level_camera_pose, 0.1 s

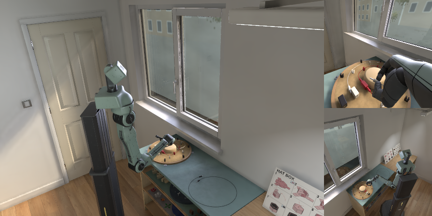R -49 1238 1927, -32 89 33, 50 -14 86, 0, tips 22 44 129, 25 65 131, 8 54 76, -13 52 67. Base. Camera 1381, -3 41 91, 100 6 0
R488810732468589533550486586000t500500500i500500500m500500500r500500500 B500500500

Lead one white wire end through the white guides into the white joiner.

R487815732470590531551488585000t502515492i503484490
